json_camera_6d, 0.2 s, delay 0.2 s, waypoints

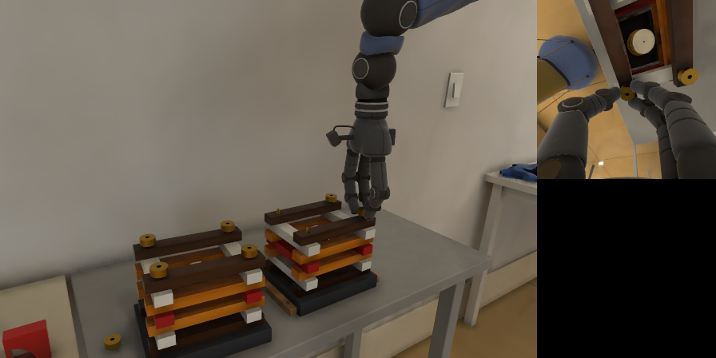R 192 54 750, 1 96 28, -19 -28 94, 11, tips 0 -20 176, 15 15 177, -15 14 177. Base. Camera 456, 2 -95 -31
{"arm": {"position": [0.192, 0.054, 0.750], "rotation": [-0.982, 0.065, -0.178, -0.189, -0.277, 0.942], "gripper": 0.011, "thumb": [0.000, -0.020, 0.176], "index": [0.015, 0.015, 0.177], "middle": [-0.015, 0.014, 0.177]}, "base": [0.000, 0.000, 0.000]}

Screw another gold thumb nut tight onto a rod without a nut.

{"arm": {"position": [0.192, 0.056, 0.751], "rotation": [-0.987, -0.079, 0.141, 0.158, -0.295, 0.942], "gripper": 0.000, "thumb": [0.000, -0.008, 0.172], "index": [0.015, 0.006, 0.174], "middle": [-0.015, 0.009, 0.175]}, "base": [0.000, 0.000, 0.000]}
